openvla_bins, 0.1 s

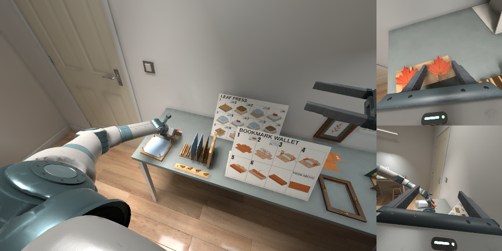R 375 -90 461, -78 -36 51, 62 -55 56, 128. L -96 46 1108, 32 16 94, 87 33 -35, 82. Base. Camera 833, 0 -72 -70

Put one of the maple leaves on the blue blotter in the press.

128 128 128 128 128 128 255 127 123 121 128 128 128 163 128 128 128
